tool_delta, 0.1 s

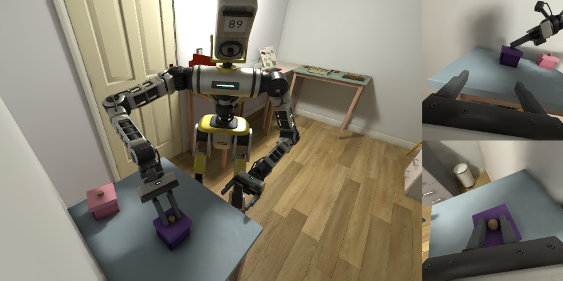R -102 501 344, 46 66 -59, -79 1 -61, 29. L 106 561 466, -66 7 -75, -75 0 66, 95. Base. Camera 590, 2 55 84, 100 -3 0

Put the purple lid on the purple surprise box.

R499500501500500500506 L500500500500500500500 B500500500
